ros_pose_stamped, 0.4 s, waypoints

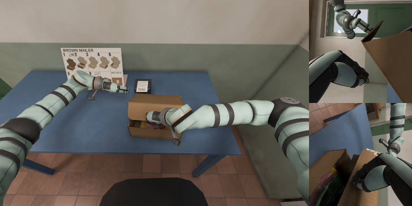R 392 -14 223, 50 -10 -86, 26 97 4, 0, tips 12 34 104, 18 41 105, 3 40 104. L 544 125 248, 39 -67 -63, 55 72 -43, 0, tips 12 -34 105, 18 -43 106, 3 -42 105. Base. Head -2 49. Camera 81 -2 702, 64 -2 -77, -3 -100 0
right_pose: {position: {x: 0.3917, y: -0.0141, z: 0.2229}, orientation: {x: 0.129, y: 0.956, z: -0.016, w: 0.265}}
right_gripper: {position: 0.0000}
right_thumb: {thumb_x: 0.0116, thumb_y: 0.0344, thumb_z: 0.1039}
right_index: {index_x: 0.0182, index_y: 0.0412, index_z: 0.1049}
right_middle: {middle_x: 0.0032, middle_y: 0.0395, middle_z: 0.1044}
left_pose: {position: {x: 0.5436, y: 0.1250, z: 0.2484}, orientation: {x: 0.205, y: 0.879, z: -0.313, w: 0.296}}
left_gripper: {position: 0.0000}
left_thumb: {thumb_x: 0.0124, thumb_y: -0.0342, thumb_z: 0.1048}
left_index: {index_x: 0.0180, index_y: -0.0427, index_z: 0.1057}
left_middle: {middle_x: 0.0033, middle_y: -0.0417, middle_z: 0.1054}
base: {forward: 0.0000, left: 0.0000, turn_left: 0.000}
head: {pan: -0.029, tilt: 0.851}

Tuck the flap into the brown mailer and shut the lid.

right_pose: {position: {x: 0.3924, y: -0.0143, z: 0.2222}, orientation: {x: 0.129, y: 0.956, z: -0.016, w: 0.264}}
right_gripper: {position: 0.0003}
right_thumb: {thumb_x: 0.0129, thumb_y: 0.0371, thumb_z: 0.1034}
right_index: {index_x: 0.0174, index_y: 0.0390, index_z: 0.1043}
right_middle: {middle_x: 0.0032, middle_y: 0.0398, middle_z: 0.1043}
left_pose: {position: {x: 0.5623, y: 0.1091, z: 0.2473}, orientation: {x: 0.119, y: 0.936, z: -0.262, w: 0.203}}
left_gripper: {position: 0.0003}
left_thumb: {thumb_x: 0.0134, thumb_y: -0.0372, thumb_z: 0.1038}
left_index: {index_x: 0.0170, index_y: -0.0397, index_z: 0.1047}
left_middle: {middle_x: 0.0033, middle_y: -0.0403, middle_z: 0.1043}
head: {pan: -0.028, tilt: 0.849}
